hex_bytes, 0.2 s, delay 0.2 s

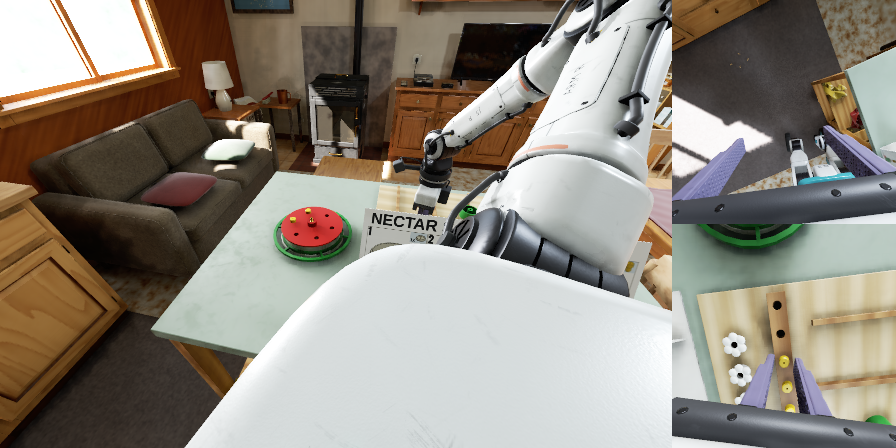R 229 477 527, 1 100 0, 46 0 89, 32. L -431 116 -56, 0 100 0, 47 0 88, 128. Base. Head -62 40. Camera 525, 0 64 77, 100 0 0

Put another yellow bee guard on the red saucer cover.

7FF802804800800800FFF800800800800800800000800800800800800
